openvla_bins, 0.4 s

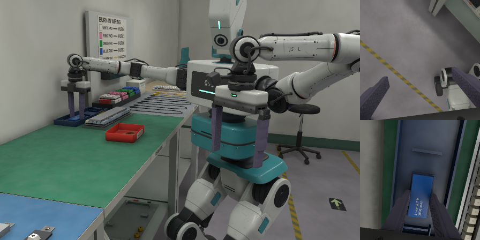R -490 -21 1526, -4 97 25, 97 10 -24, 39. L 140 85 811, -4 97 25, -63 -21 74, 128. Base. Camera 403, 3 -97 -25

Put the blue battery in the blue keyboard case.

128 124 127 128 128 128 58 128 128 128 128 128 128 255 128 128 128
